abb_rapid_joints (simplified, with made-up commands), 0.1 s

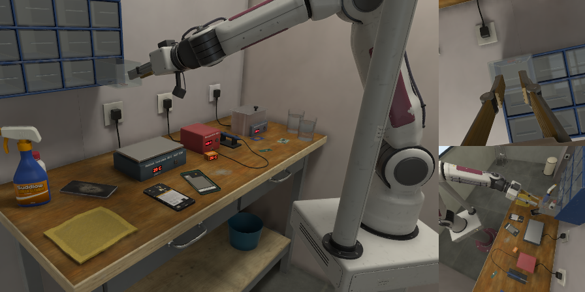R joints -71 20 98 -95 31 109, 377 621 1198, 73 58 -35, -62 78 0, 27. Camera -583 601 1354, 90 -22 -37, -21 -98 5
MoveAbsJ [-71.5,19.5,97.6,-95.2,30.6,108.8], v10, fine, tool0;
g_MoveTo 26.5;

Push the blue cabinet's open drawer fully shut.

MoveAbsJ [-69.5,23.1,92.6,-95.0,28.7,107.2], v200, fine, tool0;
